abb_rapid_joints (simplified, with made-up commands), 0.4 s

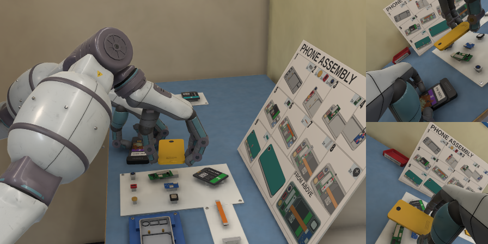R joints 60 23 -44 117 13 -101 52, 680 -37 88, -1 0 -100, 100 -8 -1, 53, tips 21 20 153, 30 93 155, 6 94 154. L joints 30 19 -13 126 11 -87 16, 612 171 6, 2 0 -100, -99 10 -2, 26, tips 24 -26 133, 25 -90 135, 8 -55 93. Torso joints 456. Base. Camera 634 -887 527, 8 91 -40, 99 -10 -4
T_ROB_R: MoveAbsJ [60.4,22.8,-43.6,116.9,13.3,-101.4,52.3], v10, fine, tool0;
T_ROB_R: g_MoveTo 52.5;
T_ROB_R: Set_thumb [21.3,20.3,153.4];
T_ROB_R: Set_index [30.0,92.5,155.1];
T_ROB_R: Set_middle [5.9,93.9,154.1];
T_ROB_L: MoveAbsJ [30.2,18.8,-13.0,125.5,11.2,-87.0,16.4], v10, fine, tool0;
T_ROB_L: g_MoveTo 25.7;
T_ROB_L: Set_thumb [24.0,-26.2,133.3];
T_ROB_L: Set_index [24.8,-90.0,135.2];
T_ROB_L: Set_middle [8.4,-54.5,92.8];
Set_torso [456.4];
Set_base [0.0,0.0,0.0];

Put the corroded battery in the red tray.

T_ROB_R: MoveAbsJ [60.4,22.8,-43.6,116.9,13.4,-101.4,52.3], v10, fine, tool0;
T_ROB_R: g_MoveTo 37.9;
T_ROB_R: Set_thumb [21.4,26.2,152.4];
T_ROB_R: Set_index [29.8,87.9,153.8];
T_ROB_R: Set_middle [5.9,92.4,153.8];
T_ROB_L: MoveAbsJ [29.9,18.8,-13.0,125.2,11.1,-86.4,16.4], v10, fine, tool0;
T_ROB_L: g_MoveTo 23.4;
T_ROB_L: Set_thumb [24.0,-29.8,133.1];
T_ROB_L: Set_index [24.7,-89.4,135.0];
T_ROB_L: Set_middle [9.0,-54.5,92.5];
Set_base [-0.1,-0.1,0.0];
